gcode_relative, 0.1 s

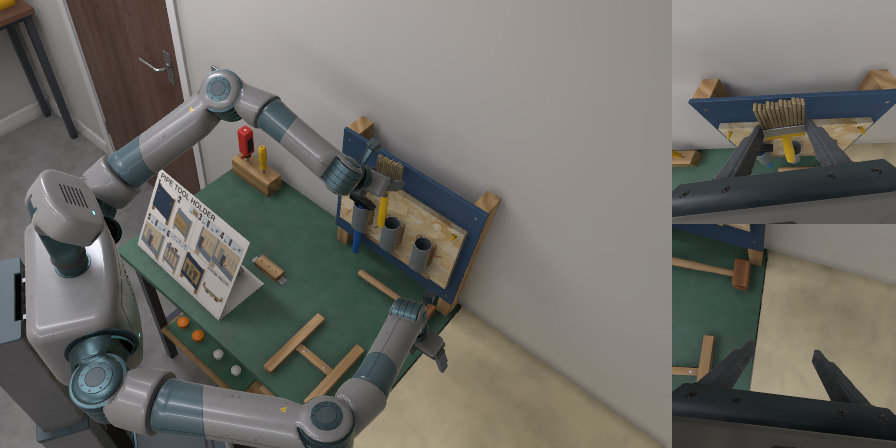R 796 -257 1076, 34 -1 -94, 47 -86 18, 101. L 804 117 1353, 65 41 -64, 57 -82 6, 72. Base. Camera 287 -787 2423, 25 58 -78, 94 -33 6

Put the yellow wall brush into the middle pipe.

T2 G91 G1 X4.0 Y-1.1 Z-3.5 A0.8 B-0.3 C-0.6 S62.1
